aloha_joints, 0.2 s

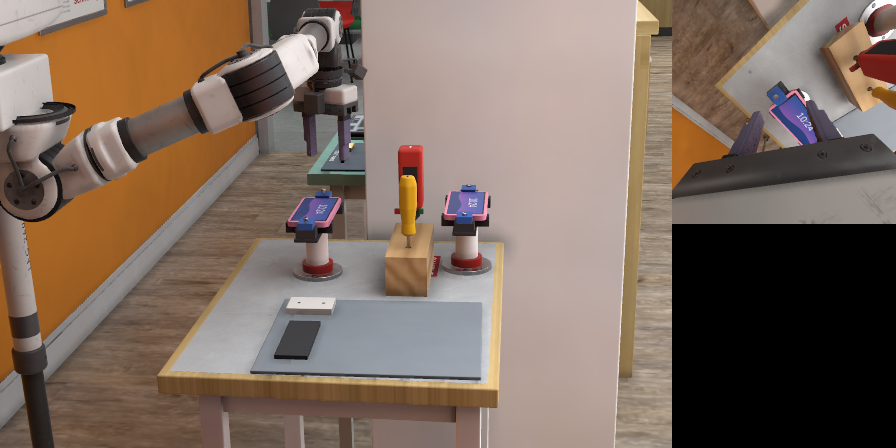R joints 1 112 -87 87 -69 93 25, 631 387 207, 1 1 -100, 88 -47 1, 60. Torso joints 631. Base. Camera 859 -1475 665, -11 95 -30, 99 11 -3
[0.020, 1.946, -1.525, 1.513, -1.209, 1.624, 0.432, 0.55, 0.631, 0.000, 0.000, 0.000]

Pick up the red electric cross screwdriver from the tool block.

[0.013, 1.966, -1.497, 1.337, -1.210, 1.719, 0.150, 0.55, 0.631, 0.000, 0.000, 0.000]
